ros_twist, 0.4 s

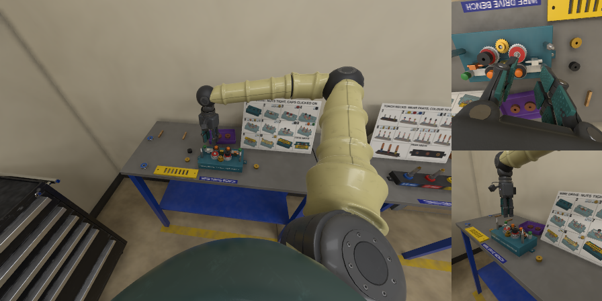R 677 -346 155, -1 0 -100, 89 45 -1, 40. Base. Head -35 45. Camera 117 -48 702, 58 -40 -71, -57 -82 0

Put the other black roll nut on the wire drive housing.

twist: {linear: {x: 0.164, y: 0.107, z: -0.016}, angular: {x: 0.02, y: -0.01, z: 1.89}}
gripper: {position: 0.044}
cmd_vel: {linear: {x: 0.000, y: 0.000}, angular: {z: 0.000}}
head: {pan: 0.00, tilt: 0.00}
